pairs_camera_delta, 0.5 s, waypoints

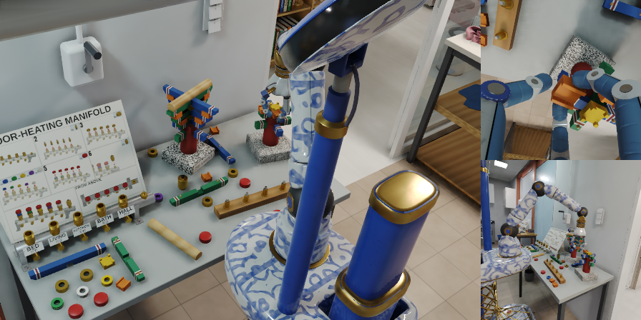R 119 -146 1749, -8 77 64, -36 -62 70, 27, tips 0 -19 145, 20 10 146, -20 10 146. Base. Camera 1964, 9 -76 -64

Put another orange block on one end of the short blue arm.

position x=+18 y=-13 z=+37 rotation rx=+0.5 ry=+0.3 rz=+0.0 grip=-15 thumb thumb_x=+0 thumb_y=+0 thumb_z=+0 index index_x=-3 index_y=+0 index_z=-1 middle middle_x=+3 middle_y=-1 middle_z=-2 | base forward=+0 left=+0 turn_left=+0.0
